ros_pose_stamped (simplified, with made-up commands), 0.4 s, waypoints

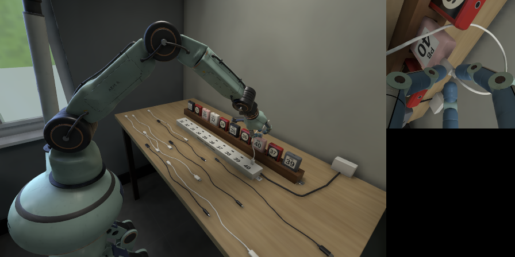R 678 -207 142, 66 0 -75, 75 1 66, 14, tips 0 -15 147, 13 7 147, -13 7 146. Base. Camera -28 -619 556, 53 70 -48, 81 -59 3
pose: {position: {x: 0.6785, y: -0.2072, z: 0.1421}, orientation: {x: 0.660, y: 0.665, z: 0.245, w: 0.251}}
gripper: {position: 0.0140}
thumb: {thumb_x: 0.0000, thumb_y: -0.0145, thumb_z: 0.1467}
index: {index_x: 0.0134, index_y: 0.0073, index_z: 0.1465}
middle: {middle_x: -0.0133, middle_y: 0.0073, middle_z: 0.1462}
base: {forward: 0.0000, left: 0.0000, turn_left: 0.000}

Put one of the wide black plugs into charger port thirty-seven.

pose: {position: {x: 0.5613, y: -0.2064, z: 0.2392}, orientation: {x: 0.660, y: 0.665, z: 0.245, w: 0.251}}
gripper: {position: 0.0137}
thumb: {thumb_x: 0.0000, thumb_y: -0.0147, thumb_z: 0.1467}
index: {index_x: 0.0135, index_y: 0.0075, index_z: 0.1465}
middle: {middle_x: -0.0135, middle_y: 0.0073, middle_z: 0.1462}
base: {forward: 0.0001, left: 0.0000, turn_left: 0.000}
